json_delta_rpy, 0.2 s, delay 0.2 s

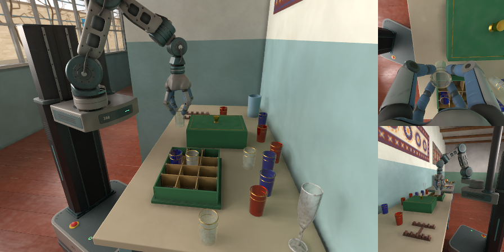R 400 198 190, 0 0 -100, 94 -33 0, 40, tips 0 -29 157, 29 0 157, 0 31 156, -30 0 157. Base. Camera 933 -508 481, -52 76 -39, 83 56 -2

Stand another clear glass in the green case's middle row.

{"arm": {"position": {"x": 39.6, "y": -25.6, "z": -6.6}, "grip": 0.16}}
